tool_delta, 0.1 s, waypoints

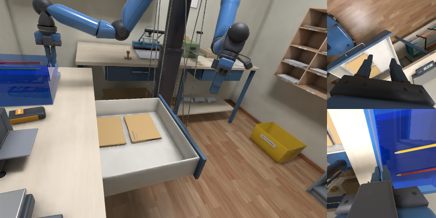R -490 314 810, -1 100 -3, -92 -2 -40, 10. L 251 261 624, -17 95 -25, -26 -29 -92, 49. Camera 629, 9 52 85, 99 -16 0

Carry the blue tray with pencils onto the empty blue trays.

R483507499498499502490 L499500500500500500500
